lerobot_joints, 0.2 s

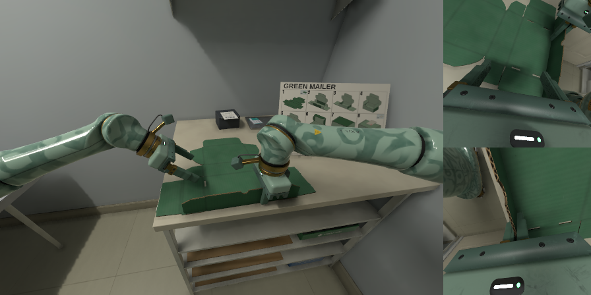R joints 116 26 -97 102 -116 103 -62, 524 -83 849, 1 0 -100, 96 27 1, 3. L joints 96 56 -73 109 -94 64 -36, 573 138 910, 24 -69 -68, -92 -39 7, 104. Torso joints 163. Base. Head 6 34. Camera 239 9 1212, 82 9 -56, 11 -99 0
{"right_j1.pos": 115.8, "right_j2.pos": 26.1, "right_j3.pos": -96.9, "right_j4.pos": 101.9, "right_j5.pos": -116.2, "right_j6.pos": 102.7, "right_j7.pos": -62.5, "right_grip.pos": 2, "left_j1.pos": 96.1, "left_j2.pos": 56.3, "left_j3.pos": -72.8, "left_j4.pos": 109.0, "left_j5.pos": -93.9, "left_j6.pos": 64.4, "left_j7.pos": -35.7, "left_grip.pos": 95, "t1.pos": 162.9, "forward.pos": 0.0, "left.pos": 0.0, "turn_left.pos": 0.0, "pan.pos": 6.1, "tilt.pos": 33.9}

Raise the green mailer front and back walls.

{"right_j1.pos": 116.4, "right_j2.pos": 26.1, "right_j3.pos": -97.2, "right_j4.pos": 100.3, "right_j5.pos": -115.1, "right_j6.pos": 102.9, "right_j7.pos": -66.6, "right_grip.pos": 0, "left_j1.pos": 94.8, "left_j2.pos": 60.9, "left_j3.pos": -68.9, "left_j4.pos": 103.0, "left_j5.pos": -83.2, "left_j6.pos": 69.5, "left_j7.pos": -38.3, "left_grip.pos": 95, "t1.pos": 162.9, "forward.pos": -0.1, "left.pos": 0.0, "turn_left.pos": 0.0, "pan.pos": 6.1, "tilt.pos": 34.0}
